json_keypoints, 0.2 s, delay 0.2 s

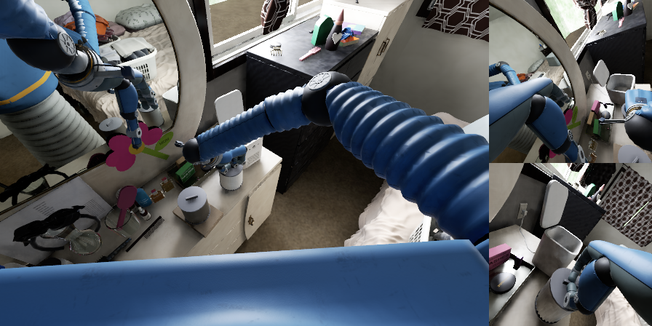R 691 23 949, 8 -8 -99, 69 -71 11, 0, tips 30 60 175, 34 88 178, 11 72 101, -19 68 90. L 630 285 1278, 0 0 -100, -100 0 0, 154, tips 26 17 196, 37 -167 198, 7 -168 200, -22 -169 194. Camera 100 -1 1697, 63 -4 -78, -6 -100 0
{"right": {"points": [681.0, 32.4, 1068.2, 683.8, 30.4, 947.9, 697.6, 16.1, 950.1], "thumb": [29.6, 60.1, 175.3], "index": [33.8, 87.8, 178.3], "middle": [11.1, 72.0, 101.2], "ring": [-18.5, 68.0, 90.3]}, "left": {"points": [630.2, 285.1, 1397.9, 543.0, 284.9, 1278.2, 716.6, 284.9, 1277.7], "thumb": [26.4, 17.3, 196.4], "index": [37.1, -167.1, 198.5], "middle": [7.1, -167.7, 199.6], "ring": [-22.1, -168.6, 193.7]}}

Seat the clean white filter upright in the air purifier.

{"right": {"points": [681.8, 33.5, 1176.3, 683.7, 31.3, 1055.9, 697.5, 17.0, 1058.1], "thumb": [30.7, 69.4, 172.0], "index": [35.1, 79.0, 173.9], "middle": [11.1, 72.0, 101.1], "ring": [-18.5, 67.3, 90.9]}, "left": {"points": [629.3, 285.0, 1398.3, 542.3, 284.9, 1278.5, 715.9, 285.0, 1278.2]}}
